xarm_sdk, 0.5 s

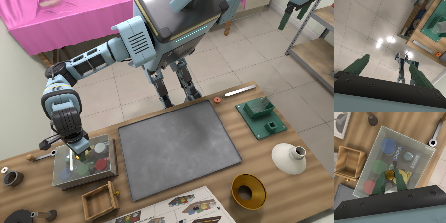R 331 -664 107, 11 -32 -94, -95 -31 0, 25. L 395 366 281, 0 0 -100, 0 -100 0, 110. Base. Camera 733 -456 769, -47 24 -85, 55 83 -8
right.set_servo_cartesian([331.0, -664.4, 106.7, -179.7, -19.7, -71.9])
right.set_gripper_position(195)
left.set_servo_cartesian([395.1, 366.1, 281.4, -180.0, 0.0, 0.0])
left.set_gripper_position(850)
base.move(0.0, 0.0, 0.0)

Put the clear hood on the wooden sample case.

right.set_gripper_position(341)
left.set_servo_cartesian([394.9, 366.2, 281.4, -180.0, 0.0, 0.0])
